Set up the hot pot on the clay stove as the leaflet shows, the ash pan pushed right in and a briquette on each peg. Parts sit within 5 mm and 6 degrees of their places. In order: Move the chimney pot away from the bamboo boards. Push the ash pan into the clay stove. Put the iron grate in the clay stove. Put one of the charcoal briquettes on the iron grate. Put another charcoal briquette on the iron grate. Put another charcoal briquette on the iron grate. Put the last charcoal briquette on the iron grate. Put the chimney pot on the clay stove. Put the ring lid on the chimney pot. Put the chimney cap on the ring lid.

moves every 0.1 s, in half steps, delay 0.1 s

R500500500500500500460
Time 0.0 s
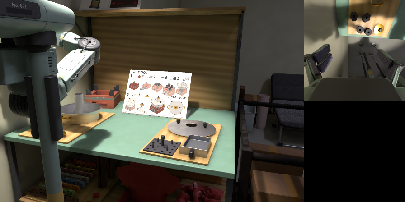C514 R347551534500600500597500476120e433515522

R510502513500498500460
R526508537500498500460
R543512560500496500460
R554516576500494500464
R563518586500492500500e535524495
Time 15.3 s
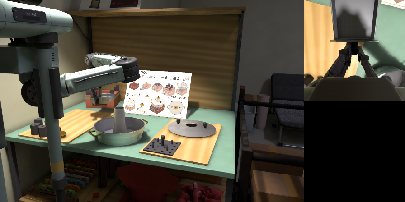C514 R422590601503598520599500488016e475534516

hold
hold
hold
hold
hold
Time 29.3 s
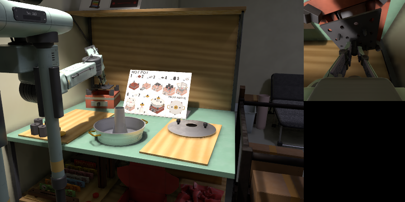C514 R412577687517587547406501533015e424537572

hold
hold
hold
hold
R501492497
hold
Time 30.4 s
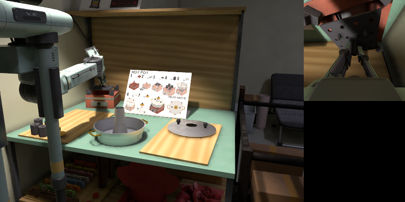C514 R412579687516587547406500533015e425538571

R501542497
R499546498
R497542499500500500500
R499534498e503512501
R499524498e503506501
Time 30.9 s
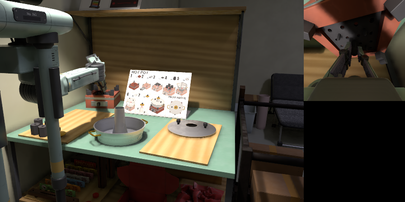C514 R413591687516587546405500532015e427544571

R501512497500500500500
R501508497
hold
hold
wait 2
R500500500500500500517
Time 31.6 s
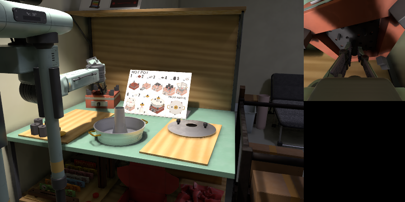C514 R413595687516587546405500532015e427546571

hold
hold
hold
hold
hold
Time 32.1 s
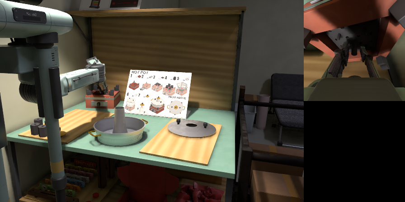C514 R413595687516587546405500532032e427546571

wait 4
R498502501
hold
hold
hold
R500470500
R498440496
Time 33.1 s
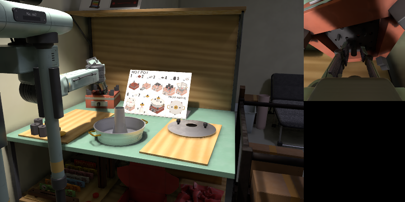C514 R413595687516587546405500532032e427546571

R492418477496496500500
R486418456490492502519e522452481
R480436428485486505500e541458475
R473458402478482505500e553468467
R469482393476480505500e554484464
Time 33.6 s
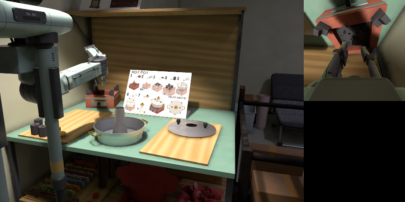C514 R409576675511591540403500525042e432536568

R468496391476480505500e550492466
R467506385474480505500e547498468
R468512387473480504500e540502471
R467514385472478502500e534504473
R467512390474480501500e528506479
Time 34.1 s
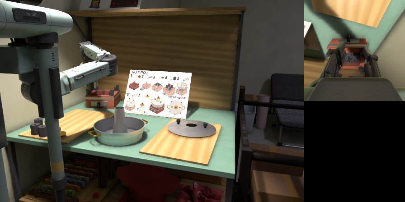C514 R400576645502598522400501506051e446534558

R466512388474480501500e524504480
R467514385474478501500e522504481
R470512386473478499500e517498484
R469510389472480497500e511474482
R468512387472480497500e507472486
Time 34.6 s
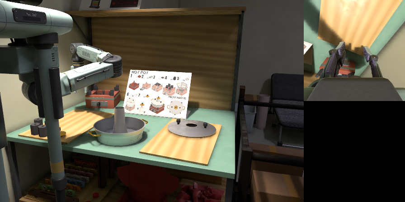C514 R391579615501600500401501487051e453534552

R468512387474480496500e505488491
R469512389473480495500e501482493
R468512387473480495500e495468494
R467510385475480494500e491476500
R469510384474478492500e488488508
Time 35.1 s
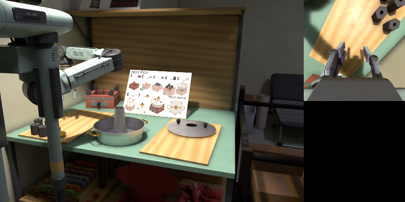C514 R383582585508598479405501469051e454527549

R469510389476478491500e484494514
R468512387476480491500e479500521
R468510387476480491500e472502526
R469510389477480488500e465502534
R471514392479482488500e456500538
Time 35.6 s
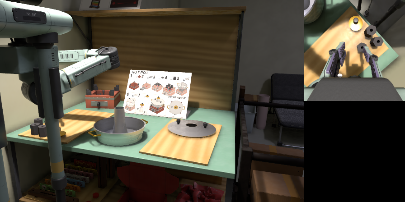C514 R374584555522590463413501451051e449525552

R473518398480482489500e449502538
R478524418482486490500e453510537
R484530441488490492500e462518533
R491532467492494497500e477520522
R497528488
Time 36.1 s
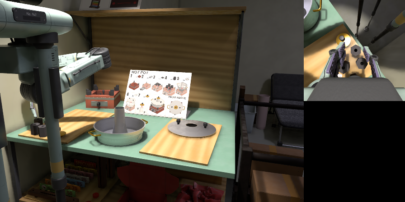C514 R368591534535582455421501439051e437526562

R499516498
hold
hold
hold
R500522500
R502542499
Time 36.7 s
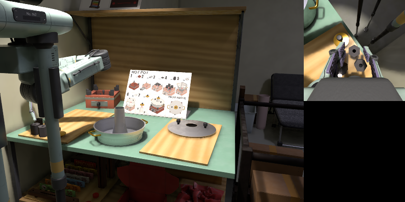C514 R368593533535582454421500439051e436529564

R501544497e499520507
R500534500501500502477e497510503
R498520501
R498508501
R500502500502500499500
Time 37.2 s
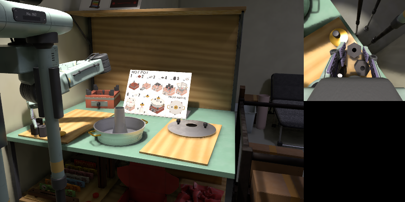C514 R368603533535582454421500439045e435533565

hold
hold
R500478500
R501452502
R502426504500502500500e510460482
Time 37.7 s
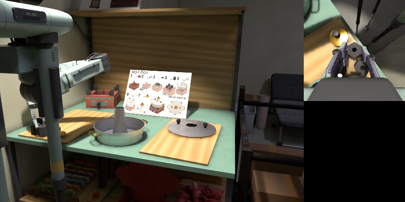C514 R368601533535582455421500439039e435533565

R502414510497508499500e515452475
R508428536497528499500e534466465
R515450566499548498500e553482456
R518468582498558501500e554492455
R517480585500558500500e544496462
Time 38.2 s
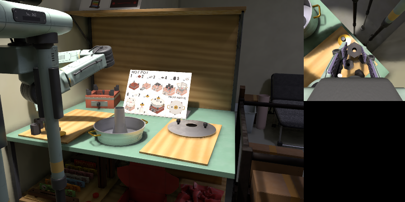C514 R370583541525582449410500456039e443524557

R516486583502558499500e535496466
R516488583502558499500e530494469
R517488585500558500500e525496473
R517488585500558500500e520498477
R516488583500558500500
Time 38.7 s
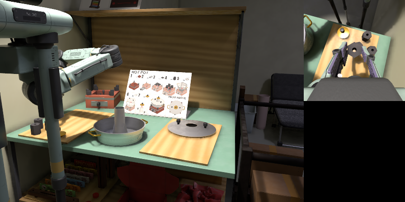C514 R374578563495582443400500509039e452523548

R516488583502558499500e521524488
R517488585502560499500
R518488587500560500500
R518488587500560500500
R518488587502558499500e513520494
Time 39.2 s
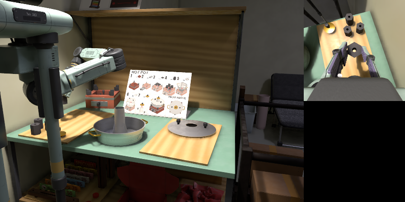C514 R379575586466582454420500560039e457527544

R518488587502560499500e510512493
R516488583500558500500e505496491
R517488585502558499500
R516488587502558499500e505510498
R517488589502560499500
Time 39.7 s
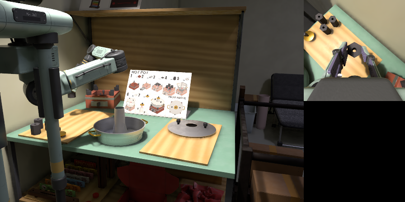C514 R384572609447582478463501593039e459528543

R517488585503560501500
R518486587503560501500e495480498
R518486587502558499500e489474501
R517488585502558499500e485476507
R517488585502560499500e487490510
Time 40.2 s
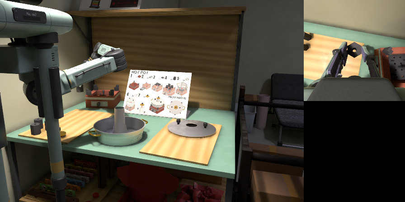C514 R390568633444582509517501598039e458526544

R519488586502560499500e484490514
R518488588502560499500e475478518
R518492588502560499500e469478523
R517496585502558499500e466486527
R519498586502558499500e462494533
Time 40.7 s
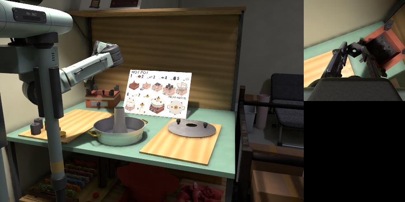C514 R396566656457582537567501575039e452522548

R519500584502558499500e456498538
R517508585502560499500
R517512585502560499500
R518516582501558497500
R516520578501554497500
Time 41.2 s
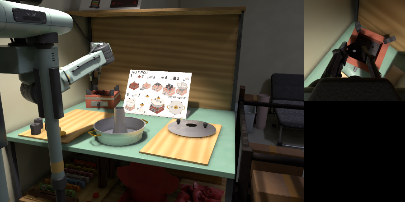C514 R402567679483582554596501529039e438522560

R512526565503546497500e420516545
R508530547503534497500e436518534
R504526527502520499500e461516520
R500524509
R497514499
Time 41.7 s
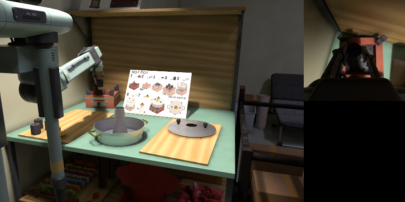C514 R406574694504582557600500492039e420527571

hold
hold
R498500501
hold
R500502500
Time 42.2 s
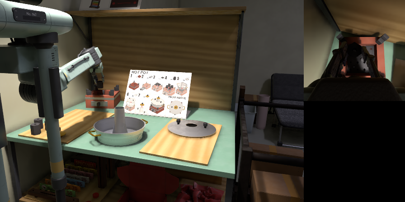C514 R405576694504582557600500492039e420527571

R500514500502500499500
R498530501
R498544501
R500550500
R500546500
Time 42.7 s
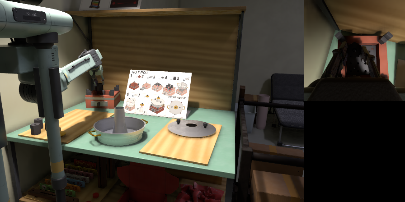C514 R405582694505582557600500492039e422530571

R500534500
R499522498
R500514500
R500506500
hold
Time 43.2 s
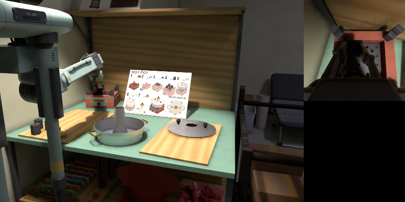C514 R405590694505582558600500492039e423534571

hold
R500502500499500498510
hold
hold
hold
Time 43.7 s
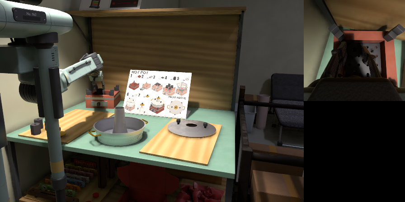C514 R405591694505582557600499492047e423534571

hold
R500500500
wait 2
R500472500e496482495
R498442495e497466493
R487428466498504501500e514442478
R476438434496508502500e538434463
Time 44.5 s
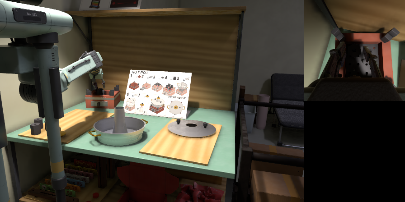C514 R405585694505582558600499492049e422530571

R468454411494510501500e553446456
R464472402494512501500e557472461
R461486395492514502500e557492465
R460494393492514502500e553510471
R461504395492512502500e547526478
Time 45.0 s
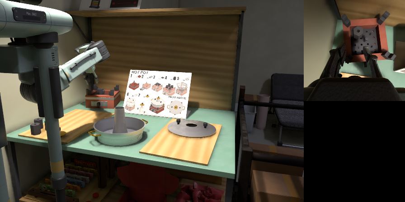C514 R396574671510584553598499482049e435518560

R458512394493514503500e542536485
R461514395495514502500e531522486
R459514396494514501500e518498485
R460516393492514502500e509486487
R459518396491514504500e508504494
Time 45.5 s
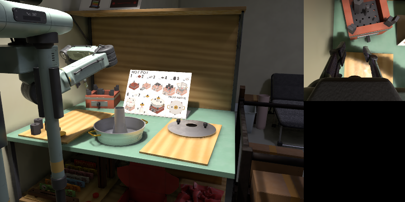C514 R385576643515586548596500471049e445523555

R462516397493512503500e509520500
R459516396492512502500
R457516392493514503500
R458516394493514503500e490494507
R457516392493514503500e484490509
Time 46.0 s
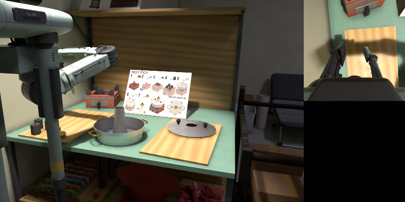C514 R374580614518589542592500460049e447524554

R458516394493514503500e477488513
R459516396493514503500
R458516394493514503500
R459516391493514503500e461492525
R459516396493512503500e454490525
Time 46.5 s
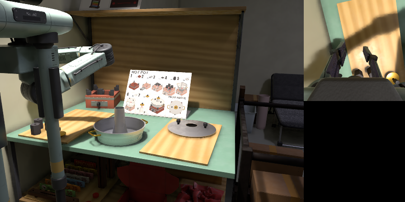C514 R363584586520592535586501449049e441521558

R461518399493512503500e449492528
R461522406493512503500e443494530
R469528422495510504500
R477534445495508504500
R488534468
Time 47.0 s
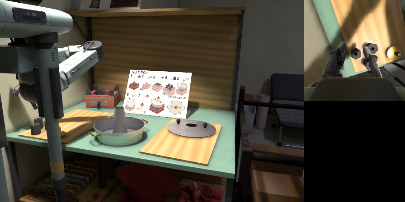C514 R353589561521593529580501440049e427519565

R495528489
R499516498
hold
hold
R497522499499500498500
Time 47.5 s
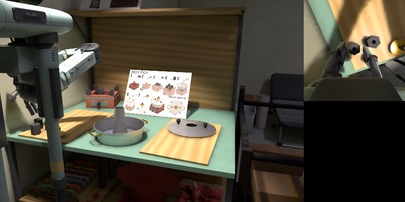C514 R352595557520594527579501438049e424521567

R496542500
R497546499
R500534500500500500479
R500520500
R500510500
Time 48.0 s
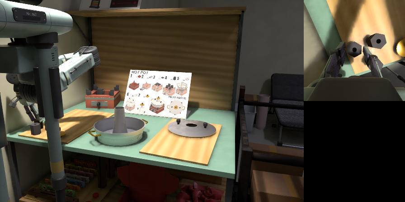C514 R351604557522594527579499438049e421525570

hold
hold
hold
hold
R500478500e506484493
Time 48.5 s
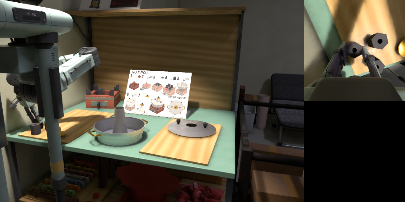C514 R351605557521594527579500438039e421526570

R502456504e513472485
R512440521500498500500
R524438542500494500500
R537452567500490500500
R547468584500488500500
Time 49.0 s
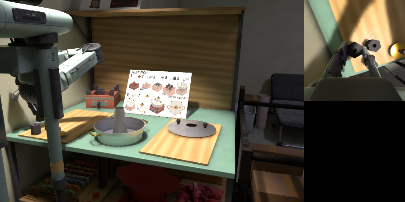C514 R354593561520594527580500440039e428521565

R552478595502488499500e573510458
R555482596502488499500e562506458
R554482594502486499500
R553482592502486499500
R551482593502486499500
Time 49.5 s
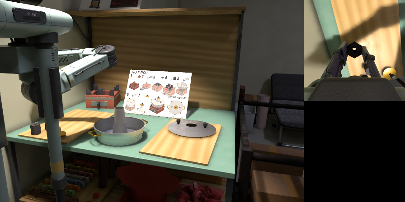C514 R368587585517594529587500450039e447524554

R551482593502488499500e528510479
R552482595502488499500e521510484
R551484593502486499500e515510489
R552484595502486499500e510510493
R555482596502486499500e505508498
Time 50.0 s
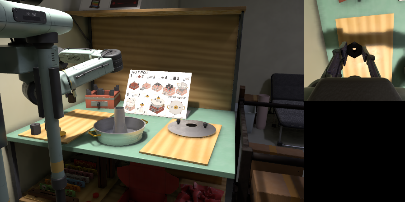C514 R382582611513594531592500461039e454528549

R553482597503486501500e500510504
R551482593503488501500e495510509
R549484594502488499500e487506515
R549484594502486499500e481510522
R552482595502486499500e478508523
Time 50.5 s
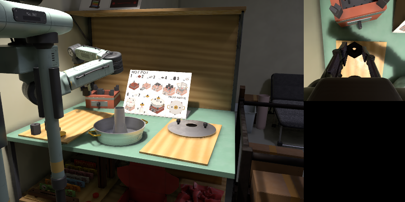C514 R397577636509594532596500472039e453531551

R550482596502486499500e469506529
R549482594502488499500e459504536
R550482596502488499500e450504540
R549488592504488498500e446506540
R544494587504488498500e436506542
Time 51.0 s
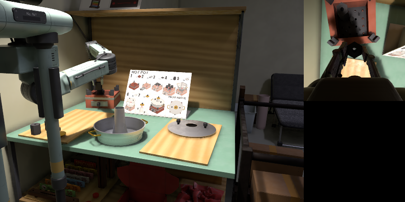C514 R412573661504595532599501485039e443533560

R534510570504490498500
R522524547504494498500
R510528526
R500524509502498499500
R496514502
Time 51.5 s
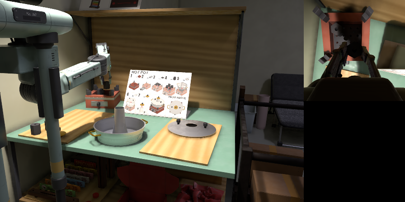C514 R421576677502594534600500492039e431536568

R498506501500500500500
hold
hold
R497512499
R496528502502500499500
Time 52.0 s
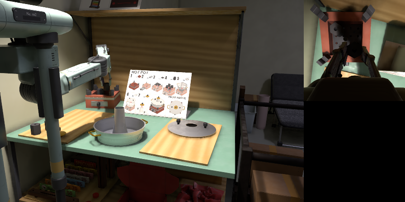C514 R421578677502594534600500493039e431537568

R498544501
R500550500
R500544500
R498534501
R499524498e504506500
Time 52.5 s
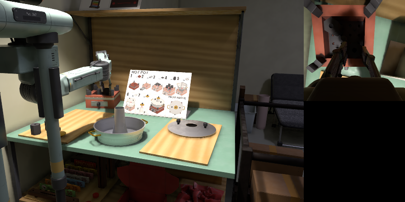C514 R420589677503594535600500492039e434543568

R500514500
hold
R500502500
hold
hold
R500500500500500500510
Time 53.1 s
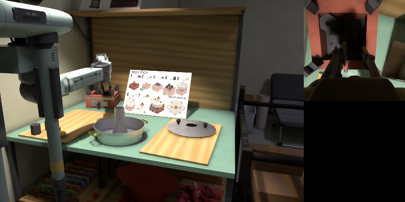C514 R420592677503594535600500493039e434544567

hold
hold
hold
hold
hold
R500474500
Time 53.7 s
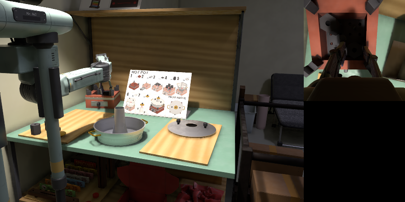C514 R420592677503594535600500493049e435544567

R499444498
R495418489497498499500
R490416474494496501500
R475442445489490501500e522464481
R464480417482484499500e542476467
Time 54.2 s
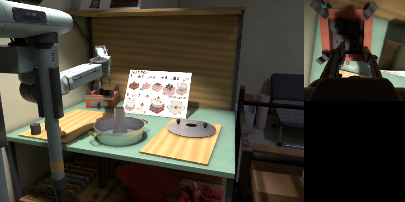C514 R419577675502594533600500494049e434537567

R460504402478482501500e546490470
R458512398478482499500e543498469
R458514398478482499500e534502478
R456514399478482499500e529502478
R458516398477480497500e524498480
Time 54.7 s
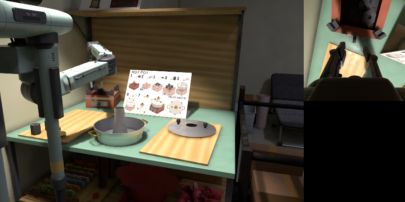C514 R408576650499598517600499510049e445534559

R458516398477480497500
R458514398477482497500
R459514400476482496500e509498491
R459514400478482495500e505470487
R456514399478482495500e501466488
